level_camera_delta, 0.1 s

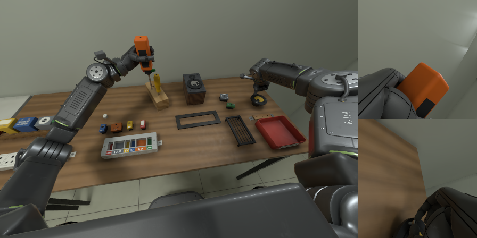R 454 473 539, 16 96 -25, 68 7 73, 1, tips 15 28 91, 15 46 92, 6 37 61, -8 33 55, -18 33 49. L -95 203 457, 100 -6 -5, -3 21 -98, 26, tips 20 -3 104, 17 -44 99, 4 -38 92, -9 -37 91, -24 -43 90. Base. Camera 522, 0 80 60, 100 0 0

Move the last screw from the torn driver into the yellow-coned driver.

R500504500500500500499t500501500i500500500m500500501r500500500l500500500 L500499500500500500485t493493501i500515492m502510490r502511490l507509495 B500500500
